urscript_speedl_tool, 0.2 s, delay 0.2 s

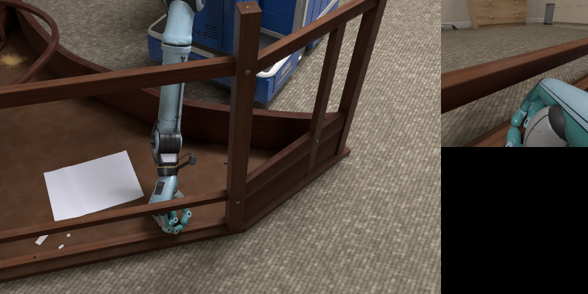R -85 1246 857, 46 83 -32, -56 0 -83, 0, tips 21 44 128, 22 65 130, 8 52 88, -12 48 78, -25 46 70. Camera 1287, 2 72 69, 100 -2 0

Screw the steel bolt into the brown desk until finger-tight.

speedl(in_tool([0.001, -0.005, 0.001, -0.41, 0.01, 0.60]), a=5)
rq_move(255)
set_thumb([0.000, 0.006, -0.001])
set_index([0.000, 0.000, 0.000])
set_middle([0.001, 0.001, -0.017])
set_ring([0.000, 0.000, -0.013])
set_little([0.000, 0.005, -0.009])
